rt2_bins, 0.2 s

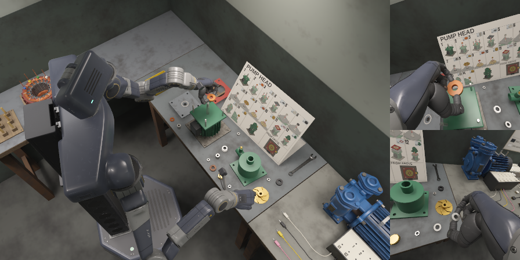R 493 -277 137, 11 33 -94, 96 -30 0, 6, tips 18 31 107, 18 61 109, 6 45 63, -10 42 56, -22 41 51. L 505 146 255, 21 -32 -92, -86 -52 -1, 19, tips 16 -23 106, 17 -70 108, 6 -45 63, -10 -43 56, -22 -42 51. Base. Camera 198 -695 1466, 13 50 -86, 95 -31 -3

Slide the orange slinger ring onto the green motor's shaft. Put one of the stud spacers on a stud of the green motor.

0 128 128 128 128 128 128 255 128 128 128 128 128 128 128 128 128 128 128 128 128 128 128 119 131 118 128 128 120 245 128 127 128 129 129 127 128 128 128 128 128 128 128 128 128 128 128 128
